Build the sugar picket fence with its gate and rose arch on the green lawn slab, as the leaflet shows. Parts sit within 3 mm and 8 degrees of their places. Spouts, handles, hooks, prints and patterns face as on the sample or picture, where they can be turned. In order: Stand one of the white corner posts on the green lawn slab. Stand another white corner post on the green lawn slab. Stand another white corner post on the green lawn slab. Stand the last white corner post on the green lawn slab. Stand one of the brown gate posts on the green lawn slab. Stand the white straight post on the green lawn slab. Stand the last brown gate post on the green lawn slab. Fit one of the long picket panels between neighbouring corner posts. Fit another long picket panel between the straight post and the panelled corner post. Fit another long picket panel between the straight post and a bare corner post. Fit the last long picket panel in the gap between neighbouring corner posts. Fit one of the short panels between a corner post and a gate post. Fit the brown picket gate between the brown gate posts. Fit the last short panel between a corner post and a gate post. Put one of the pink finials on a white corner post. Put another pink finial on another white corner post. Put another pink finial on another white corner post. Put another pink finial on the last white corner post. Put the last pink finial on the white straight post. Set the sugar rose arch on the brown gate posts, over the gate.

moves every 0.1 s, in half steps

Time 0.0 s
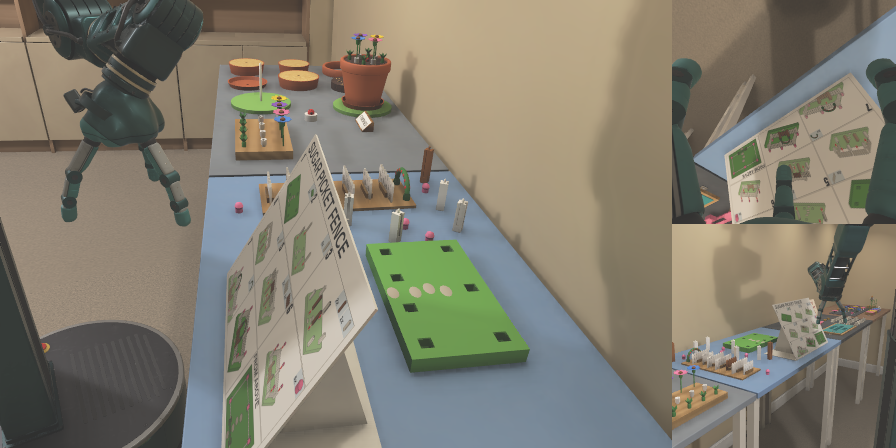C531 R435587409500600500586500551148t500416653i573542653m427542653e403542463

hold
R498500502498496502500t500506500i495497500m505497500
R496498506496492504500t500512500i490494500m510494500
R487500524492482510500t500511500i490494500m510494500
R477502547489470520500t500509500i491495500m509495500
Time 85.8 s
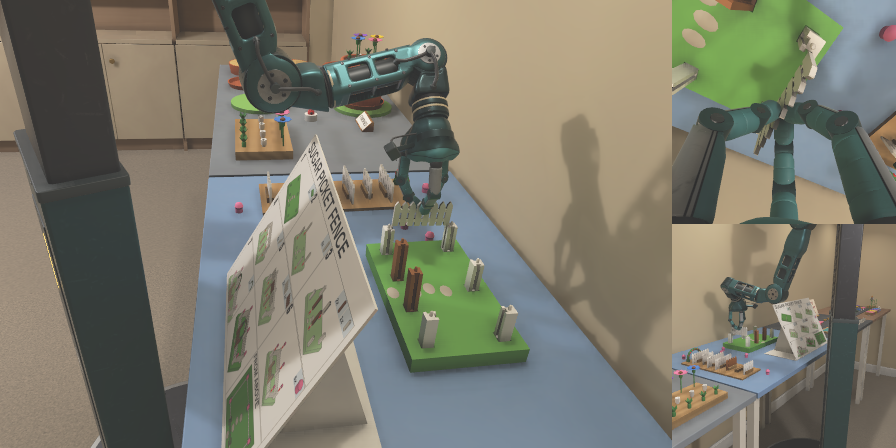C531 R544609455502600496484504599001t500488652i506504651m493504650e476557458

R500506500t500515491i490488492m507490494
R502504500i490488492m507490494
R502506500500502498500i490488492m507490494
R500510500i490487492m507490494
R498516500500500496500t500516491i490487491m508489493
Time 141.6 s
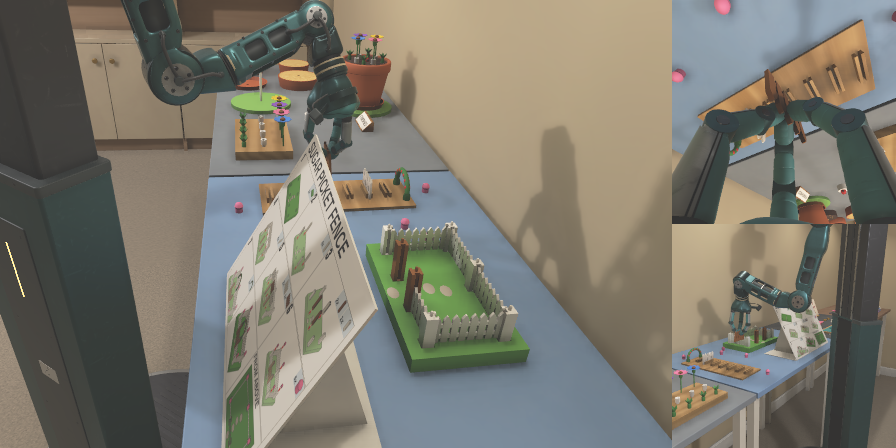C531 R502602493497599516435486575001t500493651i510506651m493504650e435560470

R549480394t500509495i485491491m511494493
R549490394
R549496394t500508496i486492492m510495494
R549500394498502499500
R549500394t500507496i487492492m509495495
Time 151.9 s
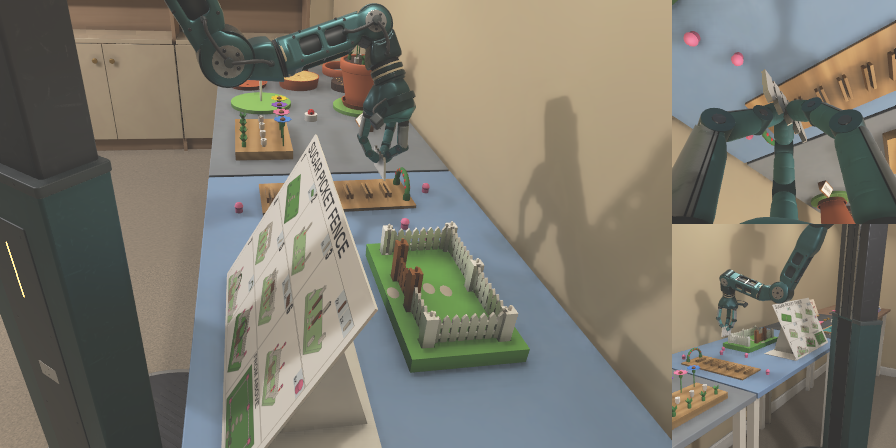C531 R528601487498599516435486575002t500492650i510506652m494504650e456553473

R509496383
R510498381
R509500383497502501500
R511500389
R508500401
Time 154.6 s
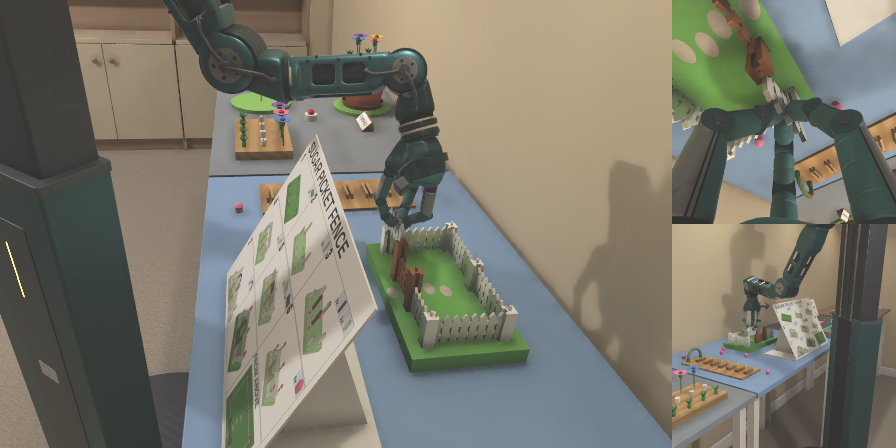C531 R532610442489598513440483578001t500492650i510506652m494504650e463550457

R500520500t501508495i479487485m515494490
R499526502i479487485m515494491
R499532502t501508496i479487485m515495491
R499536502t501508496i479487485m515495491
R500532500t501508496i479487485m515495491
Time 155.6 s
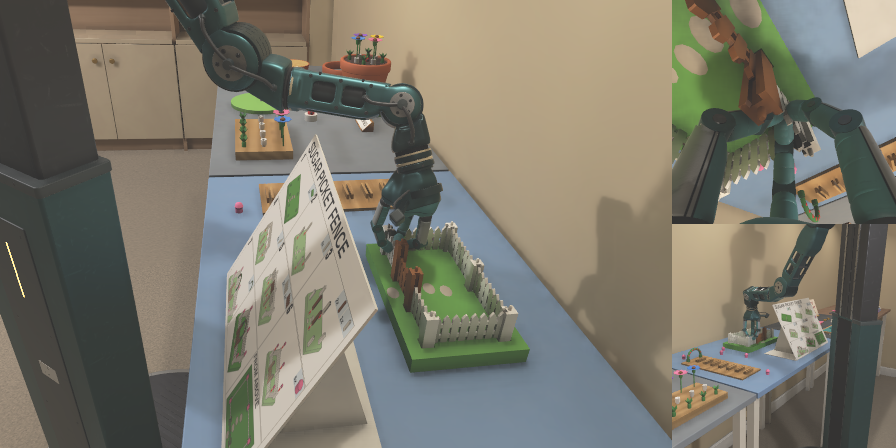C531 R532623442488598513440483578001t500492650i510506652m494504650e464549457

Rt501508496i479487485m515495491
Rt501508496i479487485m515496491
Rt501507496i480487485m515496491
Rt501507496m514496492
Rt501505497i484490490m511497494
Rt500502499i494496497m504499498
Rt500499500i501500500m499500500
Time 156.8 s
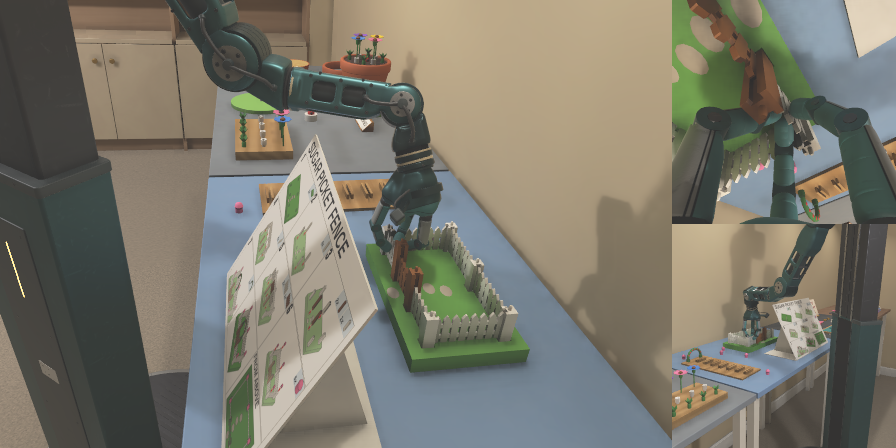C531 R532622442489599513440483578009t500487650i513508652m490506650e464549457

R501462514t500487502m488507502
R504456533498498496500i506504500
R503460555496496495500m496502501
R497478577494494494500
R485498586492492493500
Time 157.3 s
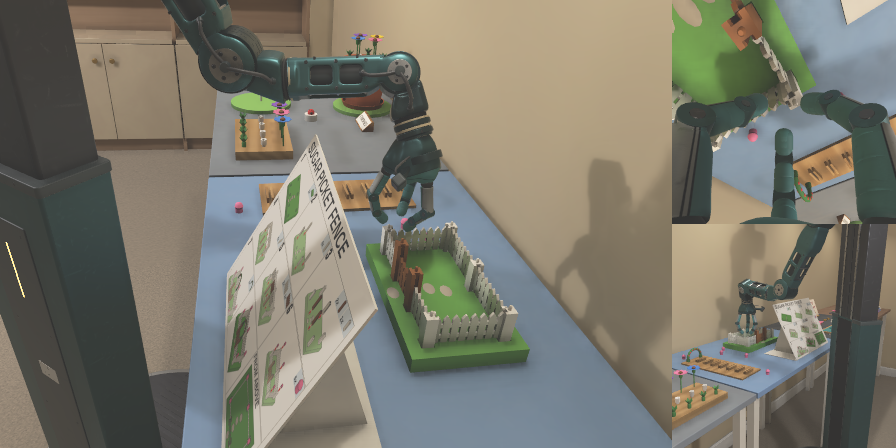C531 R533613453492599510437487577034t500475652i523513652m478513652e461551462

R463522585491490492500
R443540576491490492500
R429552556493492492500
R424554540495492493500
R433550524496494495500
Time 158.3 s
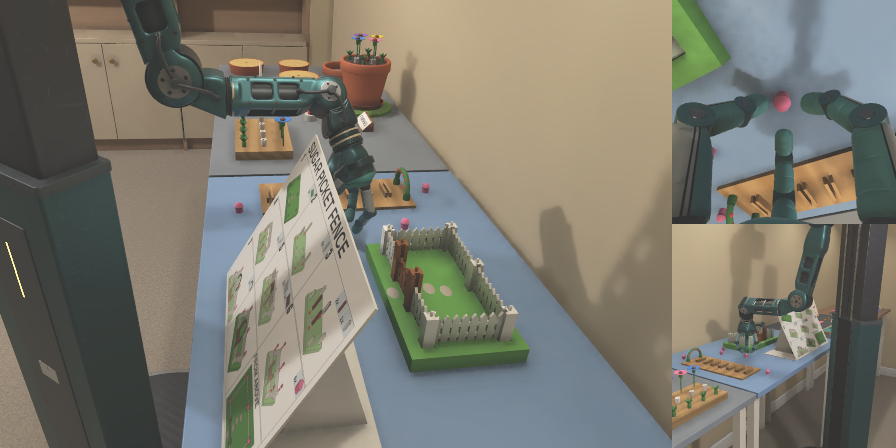C531 R512630472500600500429500571035t500475652i523513652m478513652e436560467

R500500500
hold
R500500500
R500510500
R501520498498498499500
R501526498
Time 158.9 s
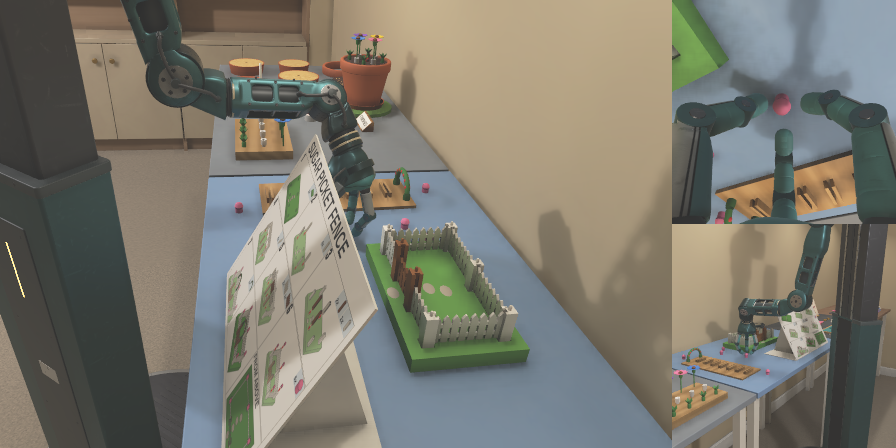C531 R512632471500600500429500570035t500475652i523513652m478513652e437560467

R500526500
R500518500
hold
hold
hold
R500502500t500505500i495497500m504497500
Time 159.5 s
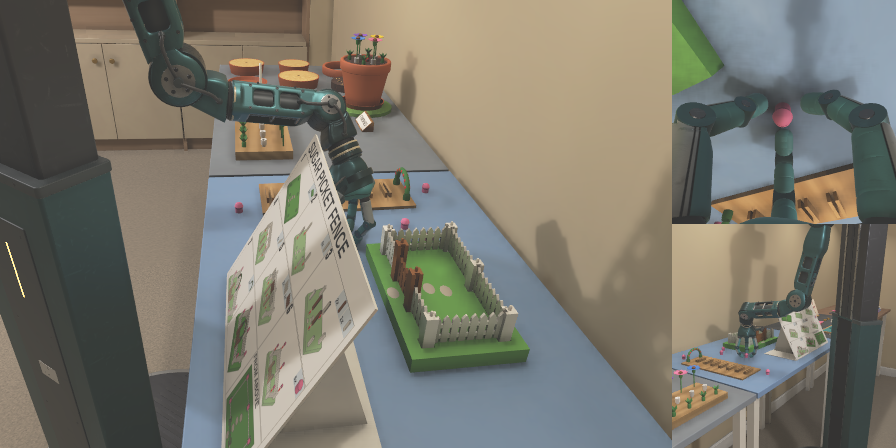C531 R512635471501600500429500570035t500475652i523513652m478513652e437560468

R500504500t500510500i490494500m509495500
Rt500502500i497498499m503498499
Rt500504498i494497497m506496497
Rt500503500i497498500m503498500
Rt500503501i498499501m502499501
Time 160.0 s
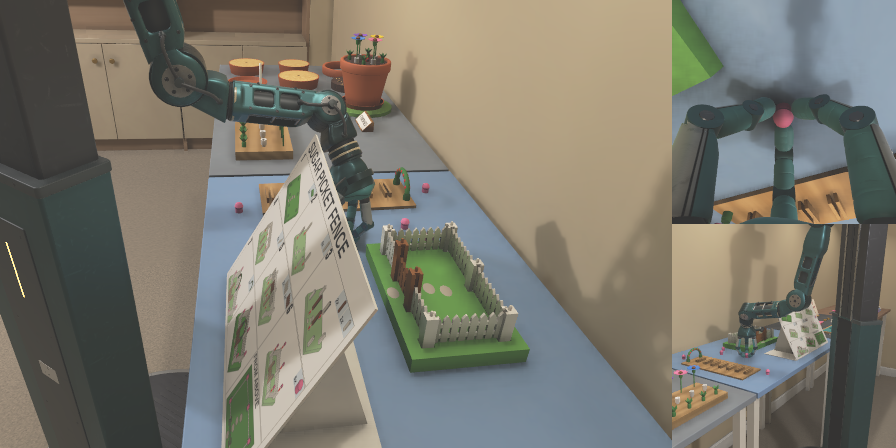C531 R512636471500600500429500570017t500483652i515508652m486508651e438560468

Rt500502501i499499501
Rt500499500
Rt500503498i495497497m505497497
hold
R500496500t500504499i495497498
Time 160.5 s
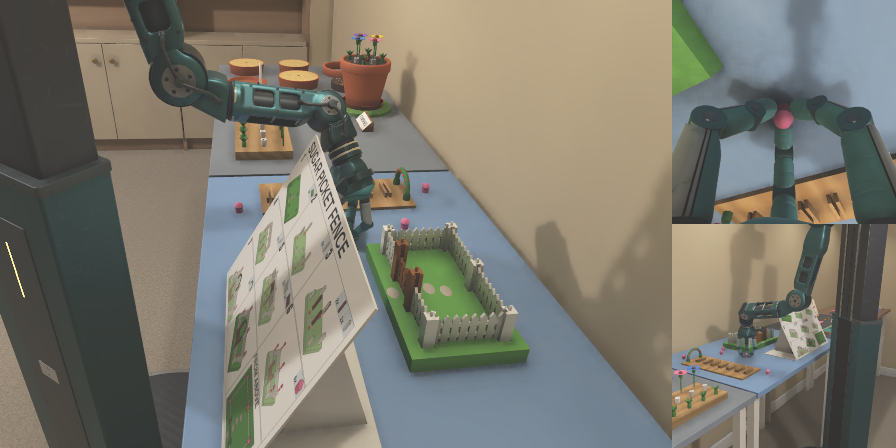C531 R512636471500600500429500570014t500484652i513507651m487508651e438560468

R499488497m504498499
R503474486
R509460473
R518442453500502500500
R523430435
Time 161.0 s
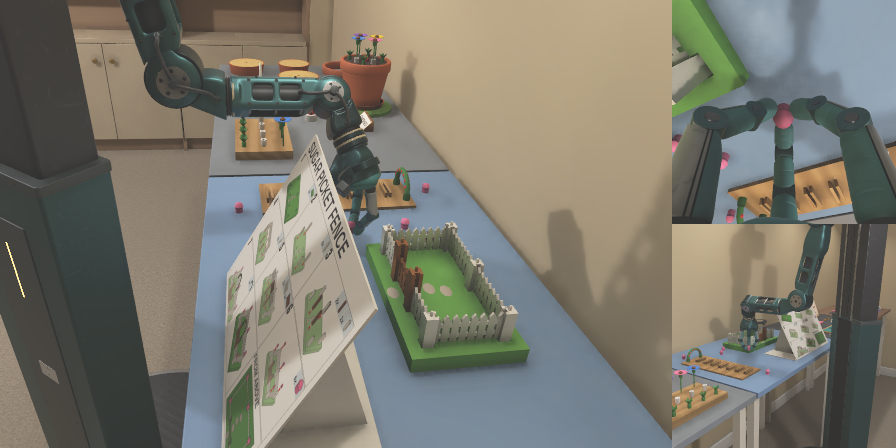C531 R514626464501600500429501571014t500484652i513507652m487508652e437560466

R530422416500504500500
R533422402500504500500
R538428393499504502500
R538440390499504502500
R538456390500504500500
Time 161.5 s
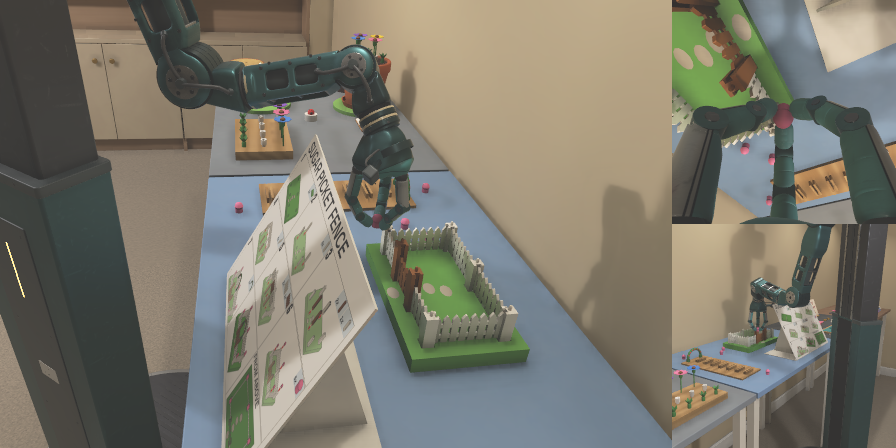C531 R523608437500600500432500573014t500484652i513507652m487508652e445558460

R538472390500504500500
R539486388498504499500
R538494390498504499500
R537500395498504499500
R537504399498504499500
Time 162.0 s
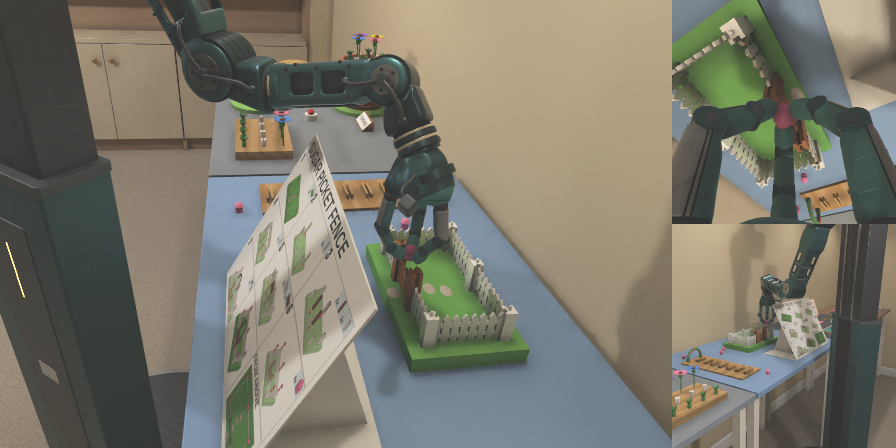C531 R534605409500600500434500575014t500484652i513507652m487508652e459551448

R532514408498504499500
R526522423498504499500
R518528444
R514528464
R507520483
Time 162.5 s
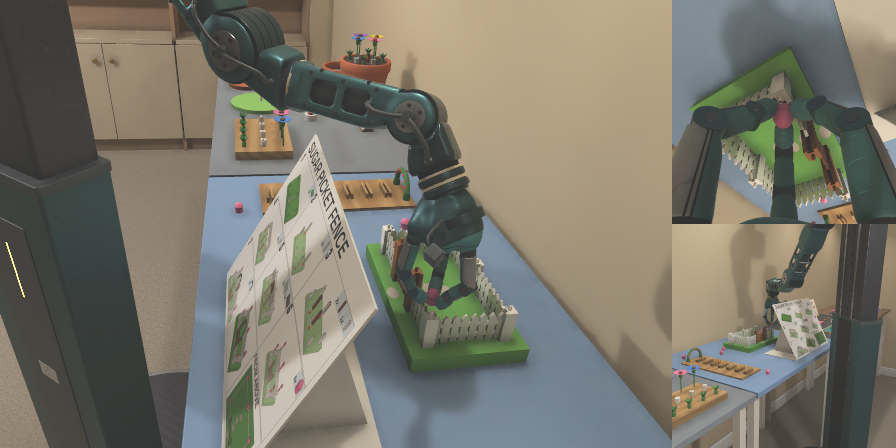C531 R539611393500600500436500577014t500484652i513507652m487508652e470540437

R503512495
R500506500
hold
hold
R500504500
R501508503501500498500
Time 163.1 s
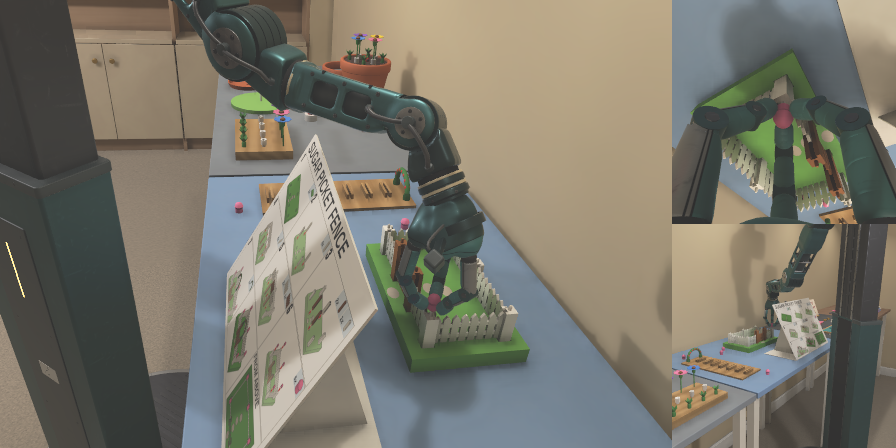C531 R539613392500600500436500577014t500484652i513507652m487508652e471539436

R502508501
R500506500
R500504500
R499504502
R500506500
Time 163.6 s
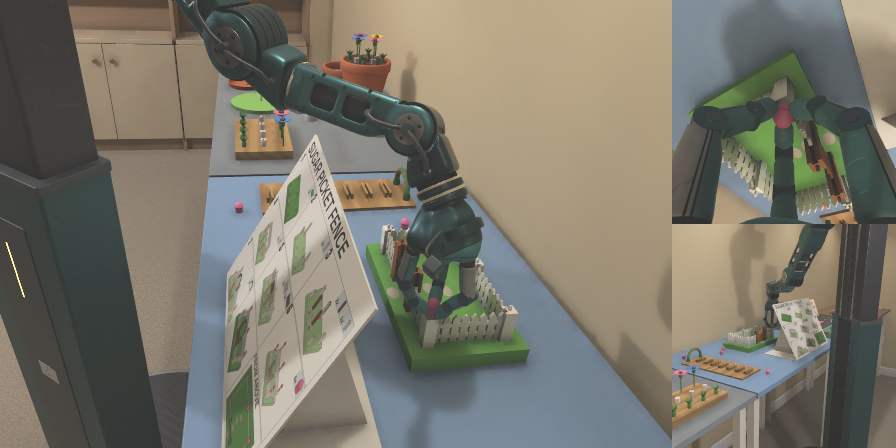C531 R539614392501600500436501577014t500484652i513507652m487508652e471539436

R500508500
R500508500
R500506500
R500504500
R500504500
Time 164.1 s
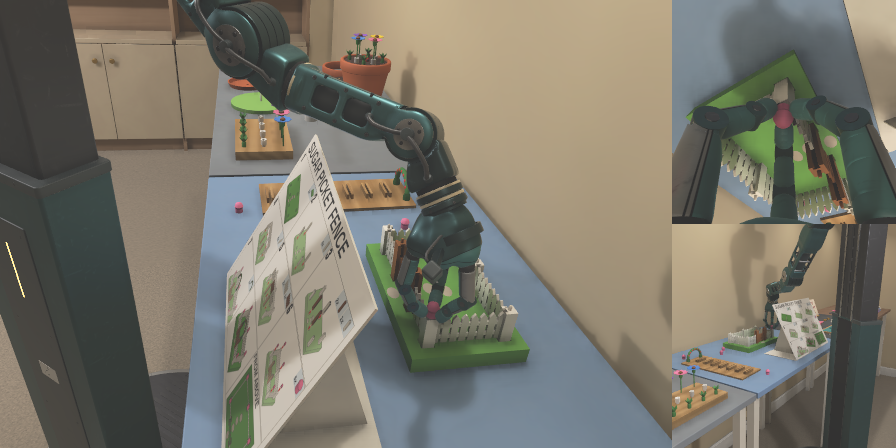C531 R540616392501600500436501577014t500484652i513507652m487508652e472538435

hold
hold
hold
R500498500i498499499m502499499
Rt500501500i499500500m501500500
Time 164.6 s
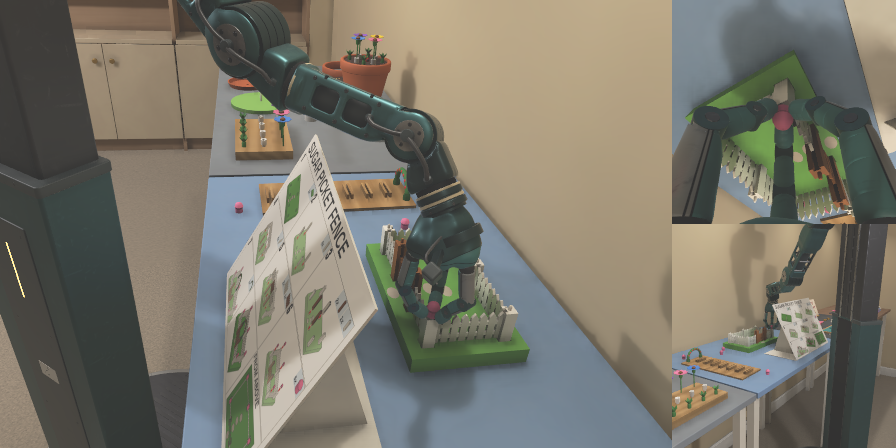C531 R540616392501600500436501577013t500484652i512507651m487507652e472538435

Rt500499500i501500500m499500500
Rt500498500i501501500m499501500
Rt500498500i502501500m498501500
R500498500t500497500i502501500m498501500
R499492502t500494500i506503500m495503500
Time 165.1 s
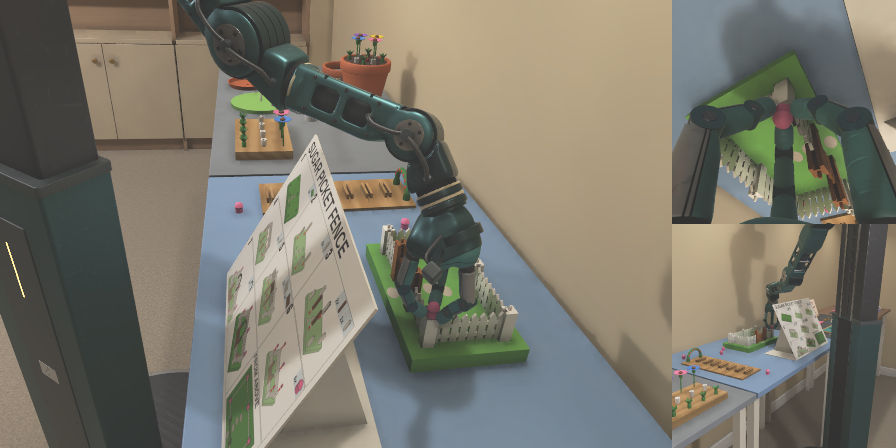C531 R540616392501600500436501577017t500482652i514508652m486508652e472538435

R499484502t500489500i510506500m490506500
R500470507t500488500i512507500m488507500
R502454520
R503450548503500502500i506503501
R501454579506498506500
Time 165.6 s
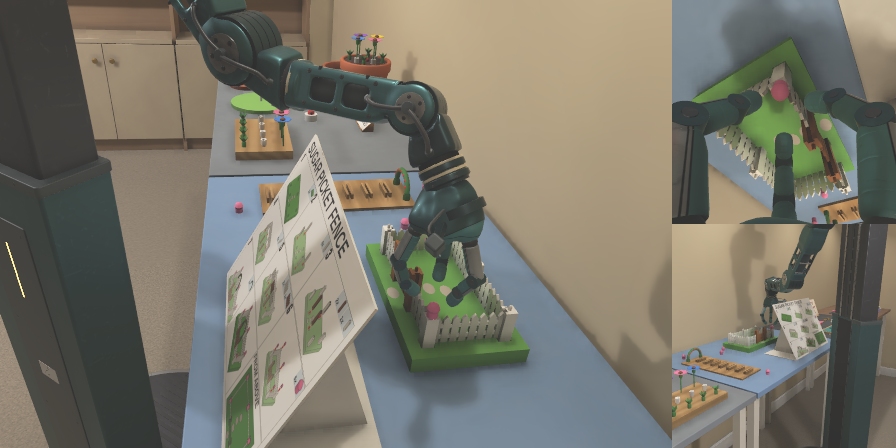C531 R540607397501600501436500577045t500469652i526515652m473515652e469542439

R498472616508498507500
R491490645508498509500
R477506660509498512500
R466512663507498511500
R452516659507500511500
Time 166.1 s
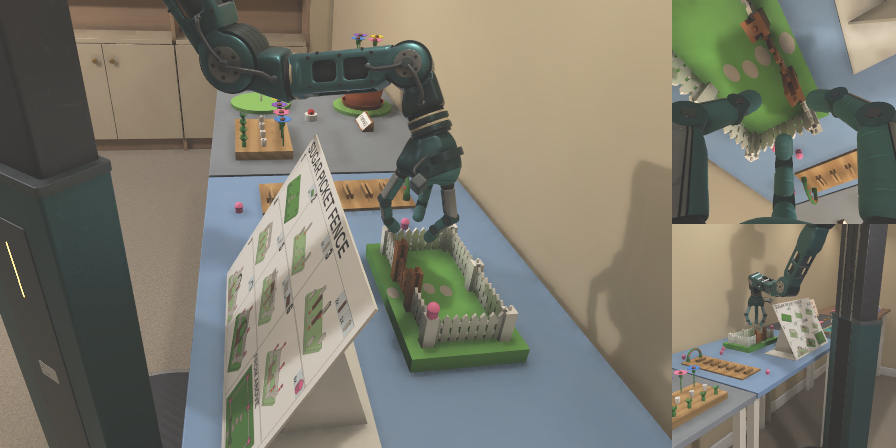C531 R536605434493600507435490575047t500468652i527516653m473516652e463549455

R442514653506502510500
R430510642503502511500
R422508633501502510500
R413506619502504508500
R408502608500504507500
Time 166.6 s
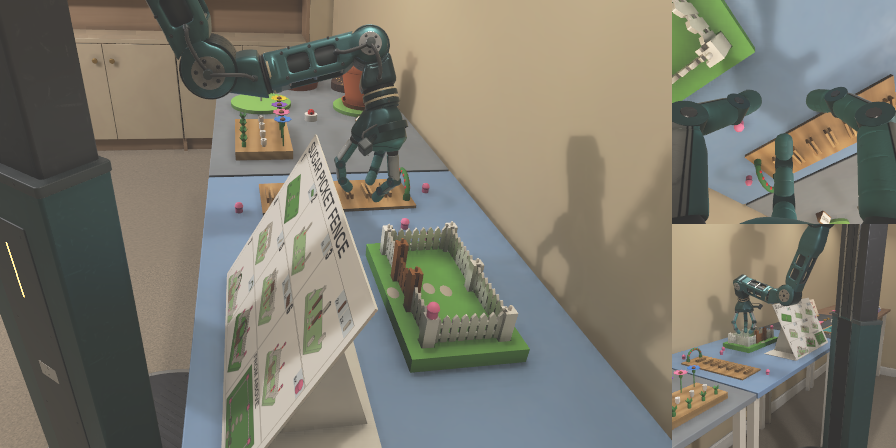C531 R519607468486599509437484576047t500468652i527516653m473516652e449556468

R401500596498504508500
R398500585499506506500
R394502573497508505500
R390508564497508505500
R389520549498508503500
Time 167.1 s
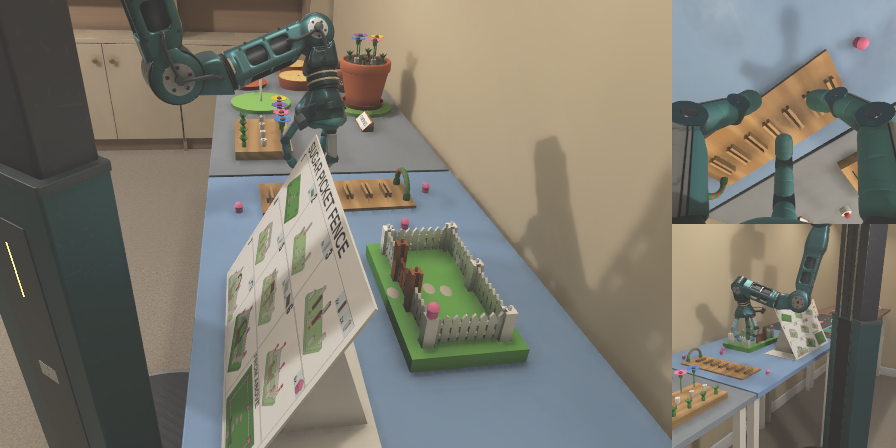C531 R489608492482598507442484580047t500468652i527516653m473516652e433560470

R388534539498508503500
R391546525495510501500
R398554513494510499500
R412560500493508496500
R429560491493504496500
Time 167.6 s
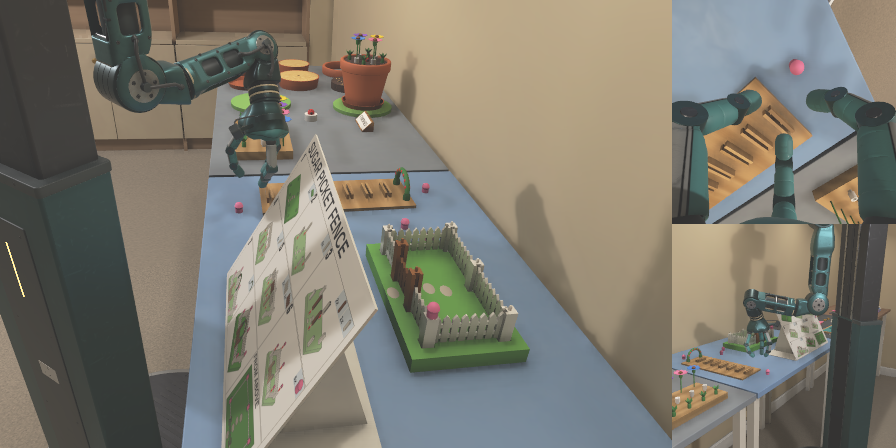C531 R462619497484599503449489585047t500468652i527516653m473516652e418562461

R450552490495502497500
R468542491497502498500
R482528495
R494516499
R500506500
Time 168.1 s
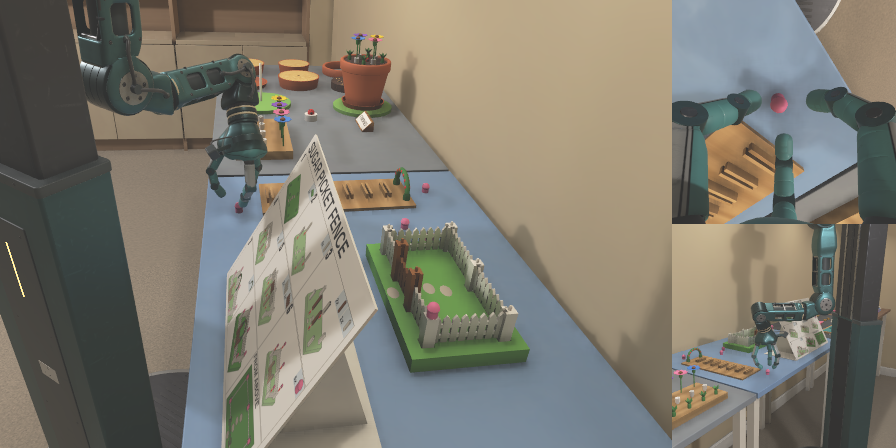C531 R454629495486599500450493586047t500468652i527516653m473516652e416561457

hold
hold
R500510500t500505500i495497500m504498500
R500520500t500511500i490494500m509495500
R500526500498500499500t500512500i489494500m510494500
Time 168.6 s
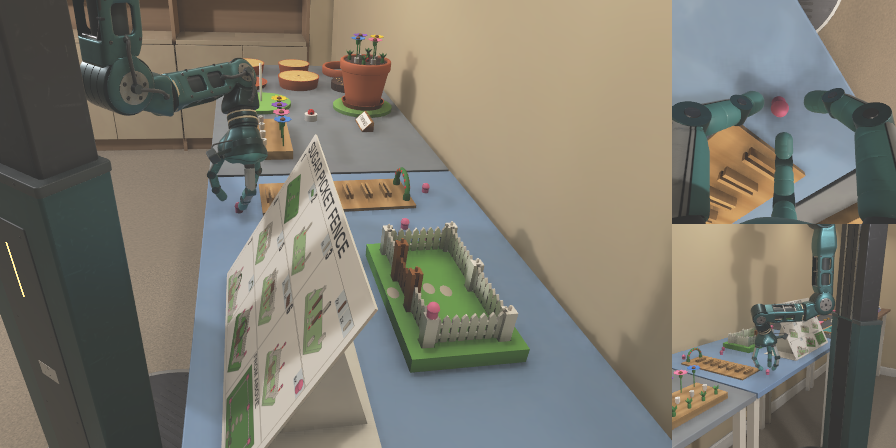C531 R454631495486599500450493586043t500471652i526515653m474515652e416561458

R500526500t500512500i489494500m510494500
R502520501t500505500i495497499m508495500
R502512501t500505500i495497499m504498500
Rt500501500i498499500m501500500
Rt500504499i495497498m504498498
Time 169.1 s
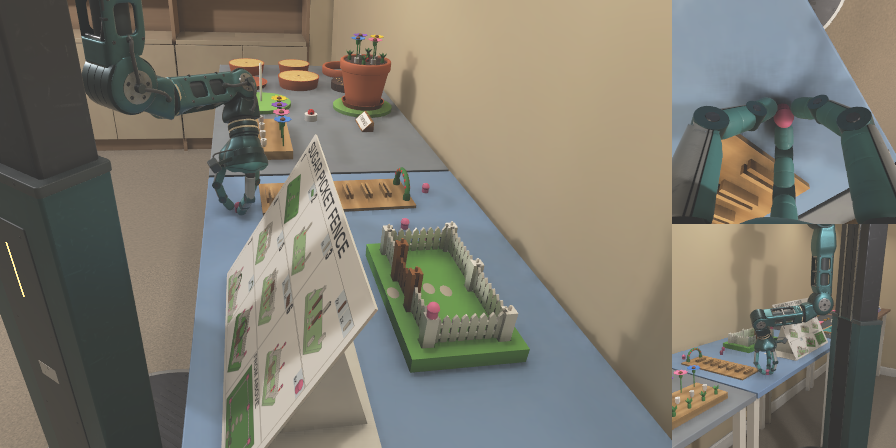C531 R454636496486599499450494586016t500484653i514508653m485509653e417562459

Rt500502499m503498498
Rt500504499i495497498m504498498
hold
hold
hold
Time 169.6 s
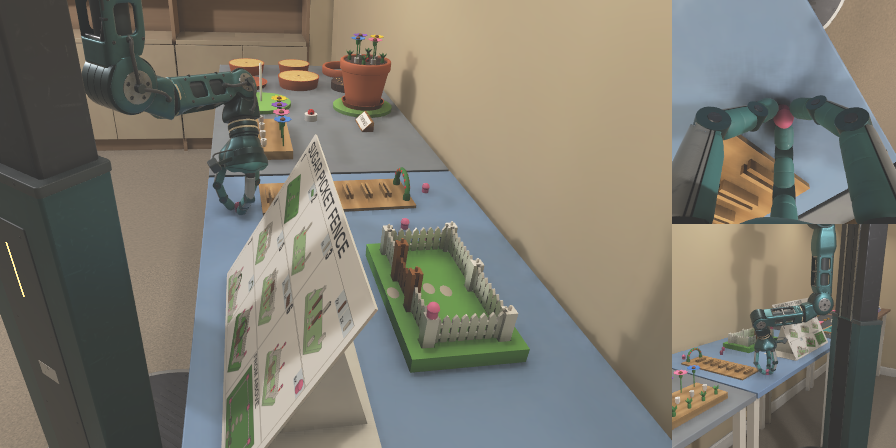C531 R454636495486599499450494586014t500485653i513508653m486508652e417562459

hold
R501494498
R505486499
R517470498
R534452497500498500500
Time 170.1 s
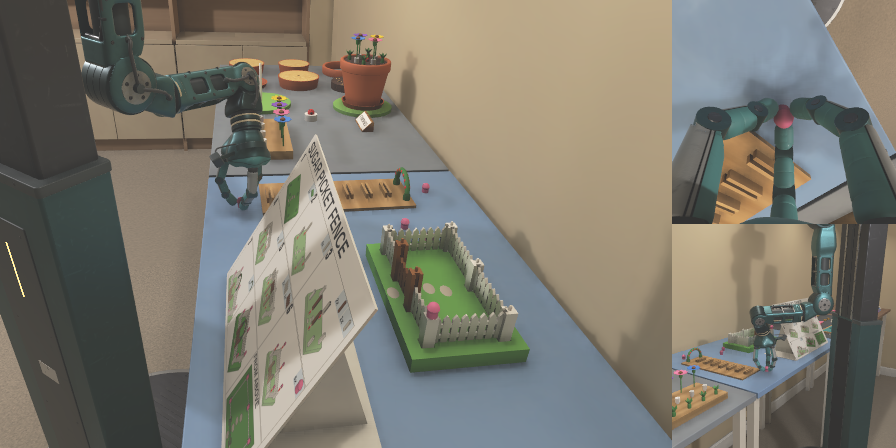C531 R456633495486599500450493586014t500485653i513508653m486508652e416562459

R560438493
R581428487500496500500
R598430478500494500500
R609436470500494500500t500504498i494497497m504498498
R611452463498494499500i493497497
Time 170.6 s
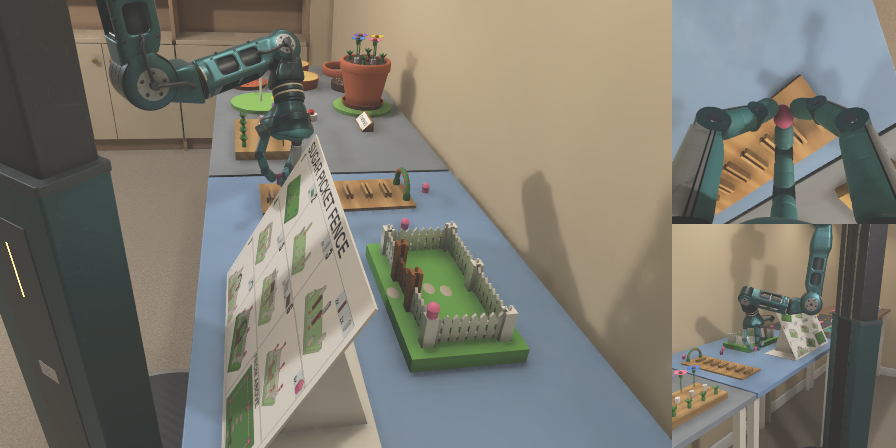C531 R477615491486599500447492584014t500485653i513508653m486508652e424562466

R611468455498494499500i493497497
R606486448498494499500i494497497
R602496443498492499500i494497497
R599500437498492499500
R594502432499494497500
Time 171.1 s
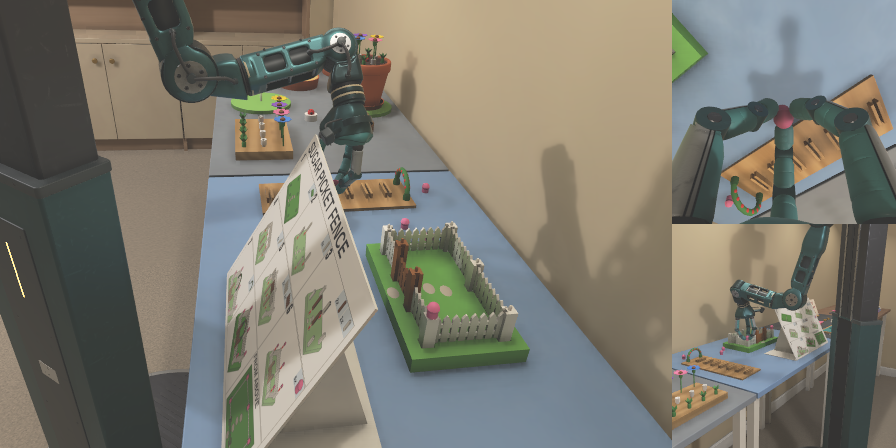C531 R508611475486599498441493581014t500485652i513507652m486508652e441559470

R589502424501494498500
R583502421500494500500
R572500423498494499500
R559502433
R543504449499496497500
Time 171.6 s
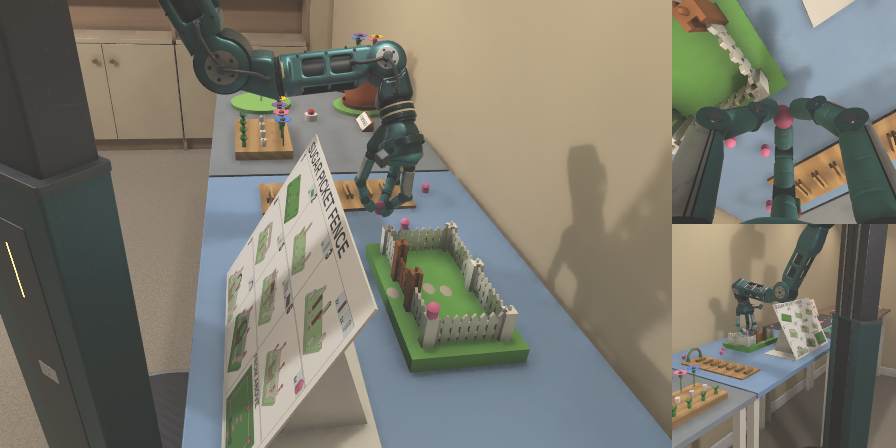C531 R527611455486599498438493578014t500485652i513507652m486508652e457553466

R527504465i493498497
R513504482i493498497
R504504493i493498497
Ri493498497
R500500500500500500500i493498497
Ri493498497
Ri493498497
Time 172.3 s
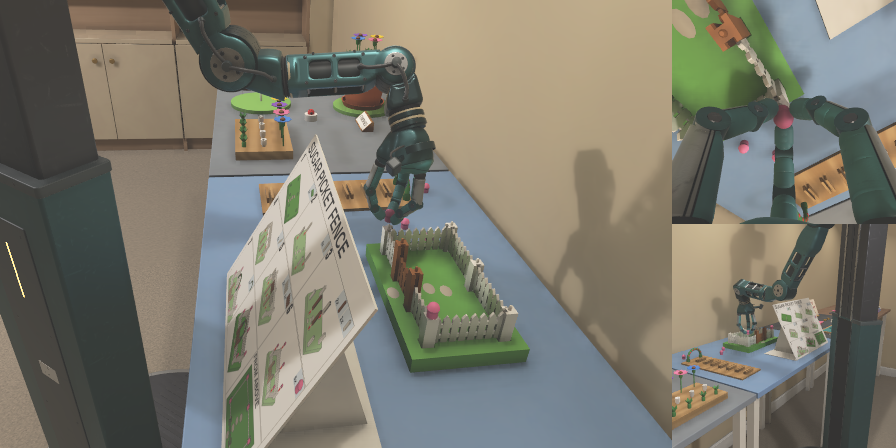C531 R529612452486599497437493577014t500485652i513507652m486508652e460551464

Ri493498497
R502504501497500501500i493498497
R502508501495500501500i493498497
R502508501495500501500i493498497
R502506501i493498497
R502504501499500502500i493498497
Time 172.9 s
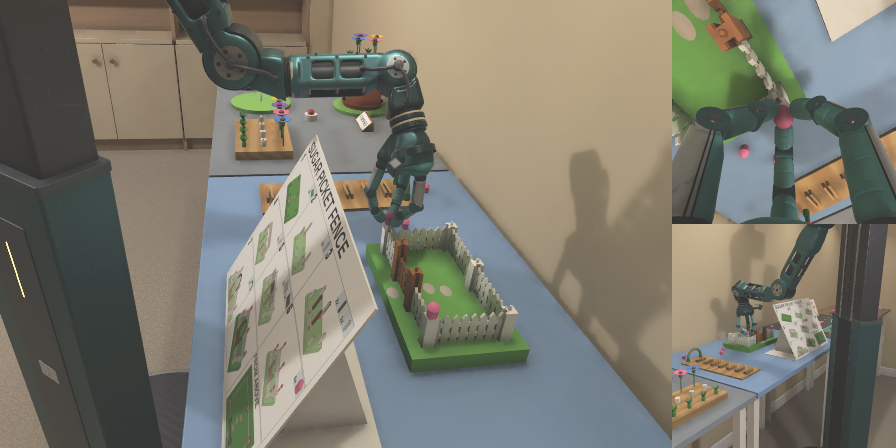C531 R530614452485599494437495578014t500485652i513507652m486508652e461551465

R500506500i493498497
R497508501i493498497
R500508500i493498497
R500506500i493498497
R500506500i493498497
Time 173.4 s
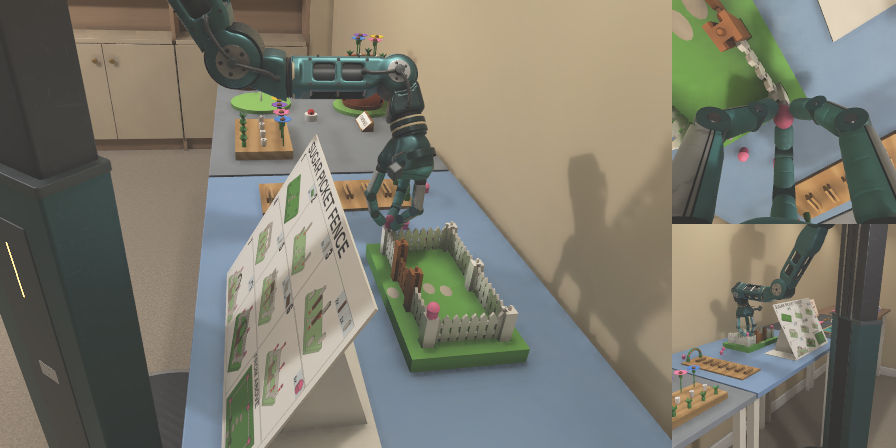C531 R530615452485599494437495578014t500485652i513507652m486508652e462550465

Ri493498497
R500504500i493498497
Ri493498497
Ri493498497
Ri493498497
Ri493498497
Rt500503499i495499498m503498499
Rt500501500i498500500m501499500
R500500500t500499500i501500500m499500500
Rt500499500i501501500m499501500
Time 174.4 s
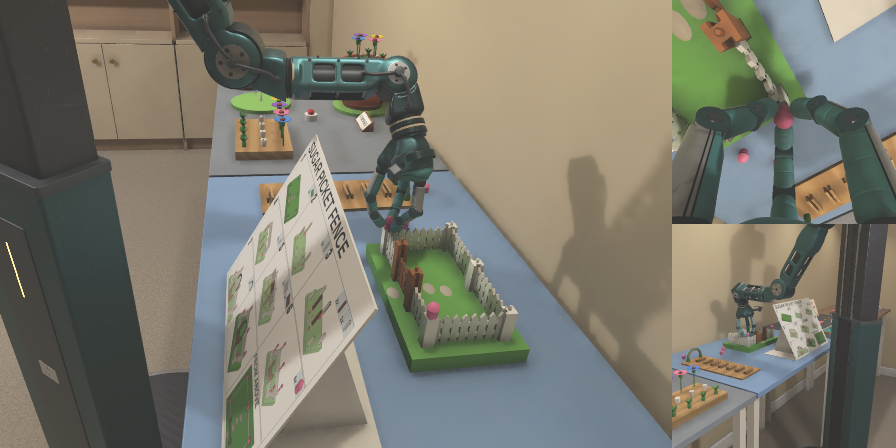C531 R530616452485599494437495578015t500485653i513508653m486508652e462550465

Rt500498500i502501500m498501500
Rt500497500i502501500m498501500
R500498500t500494500i505503500m495503500
R500492500t500489500i510506500m490506500
R499484502t500487500i512507500m489507501
R498470508500498500500i509505500m492505501
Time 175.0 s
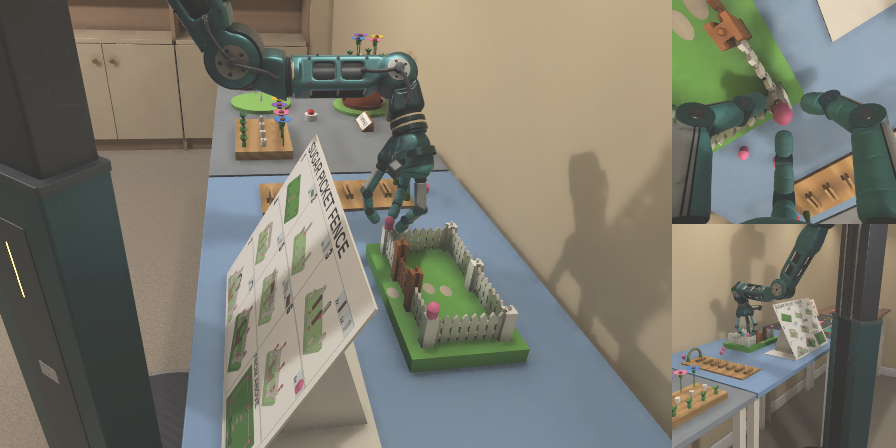C531 R530614452485599494437495578037t500473653i523513653m476514652e462551465

R496458519500496500500m496502500
R493452544500490500500
R488456576501484498500
R476470613501474498500
R462486639501468498500
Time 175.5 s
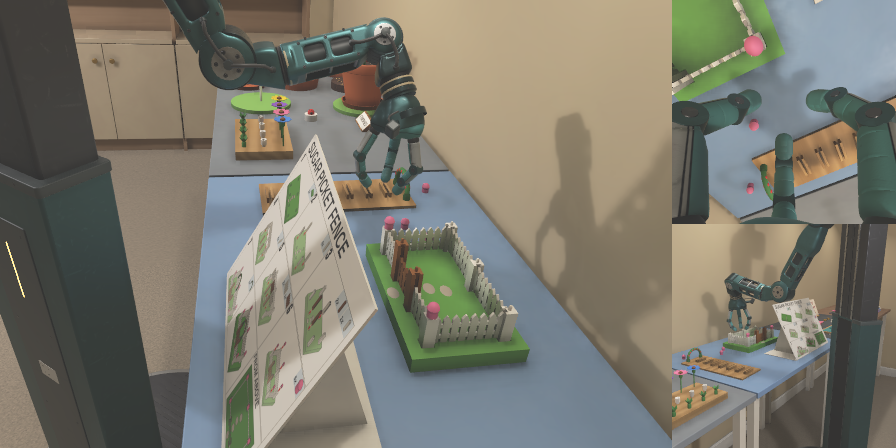C531 R526604471487599492426496567047t500468653i527516653m473516652e458553471

R443500656501462498500
R427506659501460498500
R411508652504458498500
R400508643504458498500
R387508629505458499500
